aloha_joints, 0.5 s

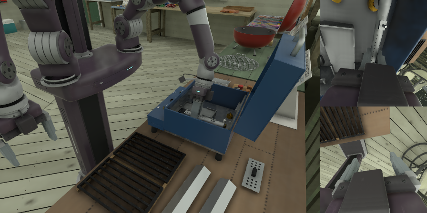R joints 57 3 30 127 1 21 -58, 198 -396 216, 0 1 -100, 0 -100 -1, 94. L joints -3 39 28 88 43 31 -35, 467 86 123, 0 -35 -94, 0 -94 35, 19. Torso joints 727. Base. Camera 676 -523 594, -44 70 -56, 85 53 0
[-0.058, 0.687, 0.484, 1.530, 0.746, 0.547, -0.608, 0.20, 0.989, 0.059, 0.519, 2.215, 0.016, 0.359, -1.005, 1.00, 0.727, 0.000, 0.000, 0.000]

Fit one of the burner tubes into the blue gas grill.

[-0.047, 0.711, 0.499, 1.504, 0.783, 0.553, -0.654, 0.00, 0.990, 0.059, 0.519, 2.215, 0.017, 0.359, -1.006, 1.00, 0.727, 0.000, 0.000, 0.000]
